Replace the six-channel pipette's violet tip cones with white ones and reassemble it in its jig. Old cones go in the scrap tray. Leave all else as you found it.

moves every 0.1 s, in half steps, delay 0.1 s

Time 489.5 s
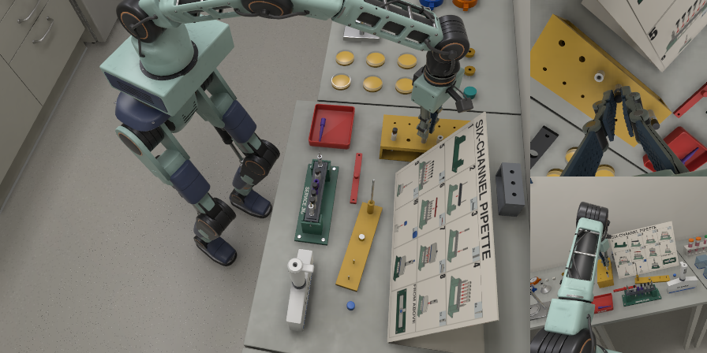C558 R563744426500600500428500431011e483637431

hold
hold
R500500500500500500515
hold
hold
hold
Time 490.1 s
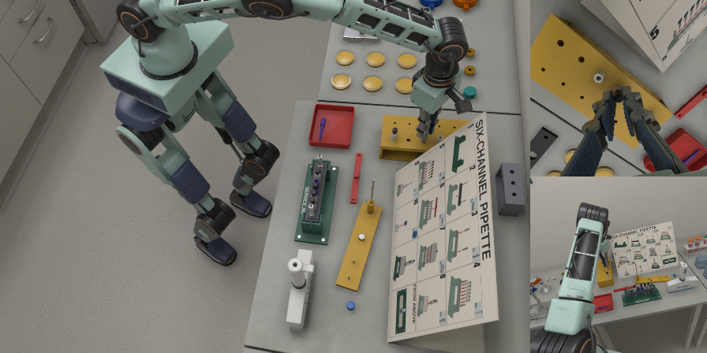C558 R563745426500600500428500431016e483637431

hold
hold
R500482500
R498466499500502500500
R494464500500510500500
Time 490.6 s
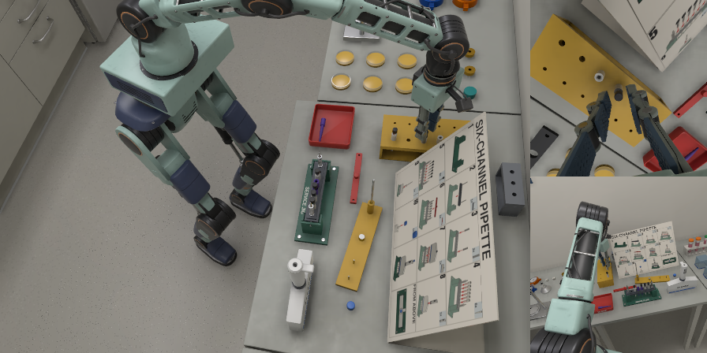C558 R563742426500600500428500431026e483636431

R489474502502518501500
R483482504500526500500
R479486505500532500500
R478490507500536500500
R477496504499538502500e487478501
